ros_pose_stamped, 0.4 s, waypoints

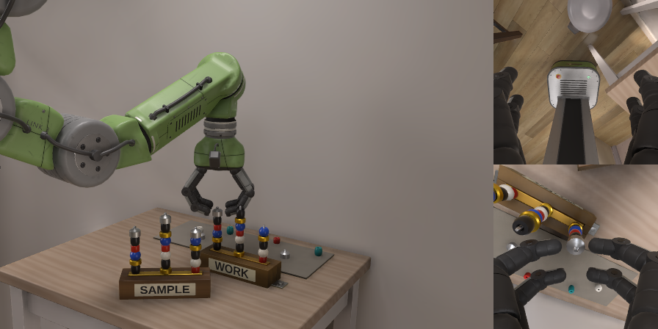R 324 -511 921, 0 0 -100, 21 98 0, 26, tips 18 -21 131, 18 21 131, -18 19 130, -18 -19 130. L 459 -10 987, 0 0 -100, 0 -100 0, 126, tips 18 74 147, 18 -74 147, -18 -74 147, -18 74 147. Base. Camera -658 -377 1253, 96 -18 -23, -18 -98 3
right_pose: {position: {x: 0.3242, y: -0.5110, z: 0.9213}, orientation: {x: -0.107, y: -0.994, z: -0.002, w: 0.001}}
right_gripper: {position: 0.0262}
right_thumb: {thumb_x: 0.0184, thumb_y: -0.0213, thumb_z: 0.1308}
right_index: {index_x: 0.0184, index_y: 0.0209, index_z: 0.1308}
right_middle: {middle_x: -0.0184, middle_y: 0.0194, middle_z: 0.1298}
right_ring: {ring_x: -0.0184, ring_y: -0.0191, ring_z: 0.1297}
left_pose: {position: {x: 0.4593, y: -0.0100, z: 0.9870}, orientation: {x: -1.000, y: 0.000, z: 0.001, w: 0.001}}
left_gripper: {position: 0.1261}
left_thumb: {thumb_x: 0.0184, thumb_y: 0.0740, thumb_z: 0.1466}
left_index: {index_x: 0.0184, index_y: -0.0741, index_z: 0.1465}
left_middle: {middle_x: -0.0184, middle_y: -0.0741, middle_z: 0.1465}
left_ring: {ring_x: -0.0184, ring_y: 0.0741, ring_z: 0.1465}
base: {forward: 0.0000, left: 0.0000, turn_left: 0.000}

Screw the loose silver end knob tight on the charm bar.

right_pose: {position: {x: 0.3223, y: -0.4980, z: 0.9210}, orientation: {x: 0.245, y: -0.969, z: 0.000, w: 0.002}}
right_gripper: {position: 0.0251}
right_thumb: {thumb_x: 0.0184, thumb_y: -0.0203, thumb_z: 0.1307}
right_index: {index_x: 0.0184, index_y: 0.0216, index_z: 0.1308}
right_middle: {middle_x: -0.0184, middle_y: 0.0205, middle_z: 0.1303}
right_ring: {ring_x: -0.0184, ring_y: -0.0199, ring_z: 0.1304}
base: {forward: 0.0001, left: 0.0000, turn_left: 0.000}
